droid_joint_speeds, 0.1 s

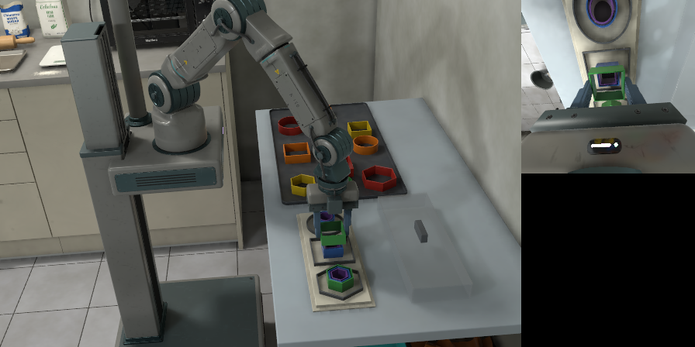R joints 49 43 4 99 -5 38 48, 427 -384 78, -1 0 -100, 100 0 -1, 55. Torso joints 551. Base. Camera 255 -1524 949, 1 85 -52, 100 -5 -6

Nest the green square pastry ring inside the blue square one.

[-0.02, 0.08, -0.02, 0.03, 0.00, -0.11, 0.02, 0.52, -0.001, 0.000, 0.000, 0.00]
